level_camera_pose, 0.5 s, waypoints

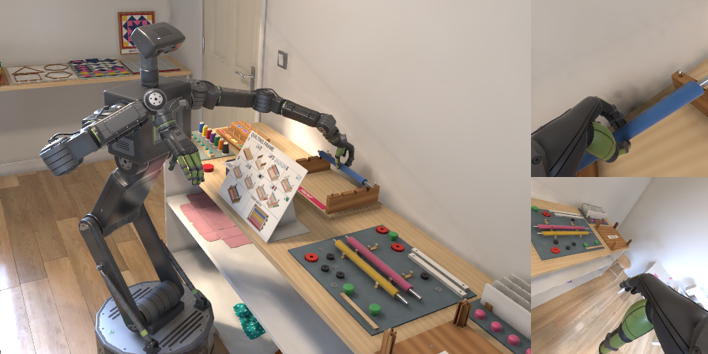R -195 686 1399, 0 100 0, 81 0 -59, 96, tips 15 -12 123, 21 106 124, 4 106 125, -13 107 122, -28 104 102. L 385 932 2051, 0 100 0, -88 0 -48, 23, tips 15 -25 124, 24 -62 125, 6 -62 125, -10 -43 56, -22 -42 51. Base. Camera 1857, 3 44 90, 100 -6 0
R451672600500600500581500441096t500500500i500500500m500500500r500500500l500500500 L596733763500600500412500452023t500500500i500500500m500500500r500500500l500500500 B500500500

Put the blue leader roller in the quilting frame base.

L597736763500600500412500452008t502484496i499508497m500509496l501500500
